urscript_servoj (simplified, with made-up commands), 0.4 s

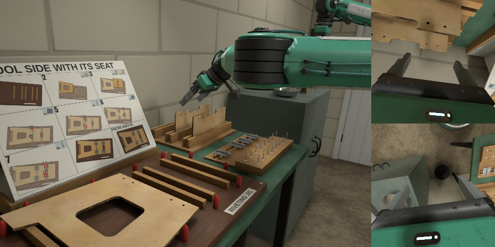R joints 142 64 -118 115 -63 99 -132, 458 -345 319, 0 0 -100, 0 100 0, 110. L joints 90 37 -93 95 49 -66 68, 766 168 151, 70 0 -71, 0 100 0, 97. Torso joints 578. Base. Camera 218 972 338, 56 -78 -27, -81 -59 4
right: servoj([2.4741, 1.1169, -2.0627, 2.0102, -1.0967, 1.7220, -2.3078])
right: rq_move(0)
left: servoj([1.5683, 0.6396, -1.6148, 1.6532, 0.8504, -1.1494, 1.1854])
left: rq_move(30)
set_torso([0.578])
set_base([0.000, 0.000, 0.0000])

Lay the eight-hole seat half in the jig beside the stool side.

right: servoj([2.4732, 1.1161, -2.0630, 2.0088, -1.0970, 1.7216, -2.3087])
left: servoj([1.5479, 0.6191, -1.6169, 1.6014, 0.8410, -1.1197, 1.1693])
set_base([0.000, 0.000, 0.0002])
